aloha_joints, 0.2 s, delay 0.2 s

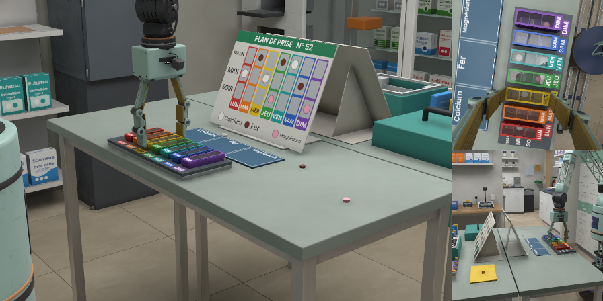R joints -29 50 110 0 20 119, 670 356 50, 0 0 -100, -100 0 0, 110. Torso joints 262. Base. Camera -242 -1112 546, 58 76 -30, 79 -61 -1
[-0.506, 0.872, 1.913, 0.004, 0.356, 2.072, 0.62, 0.262, 0.000, 0.000, 0.000]

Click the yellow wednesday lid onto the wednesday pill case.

[-0.506, 0.873, 1.913, 0.004, 0.356, 2.072, 0.69, 0.262, 0.000, 0.000, 0.000]
